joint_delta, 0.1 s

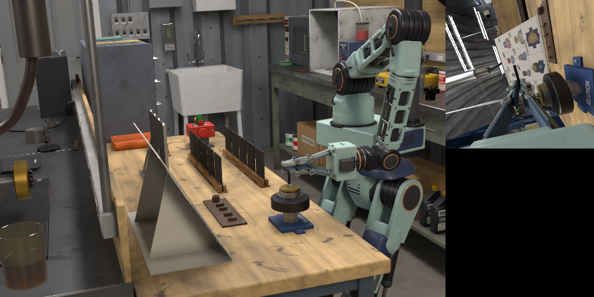R joints -74 57 -8 134 84 -85 102, 418 185 985, 96 -27 0, 0 0 -100, 6. Torso joints 392. Base. Camera 1286 1398 1419, -47 -85 -24, -87 49 -5

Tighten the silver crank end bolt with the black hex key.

R500497500501500500498494 B500500500
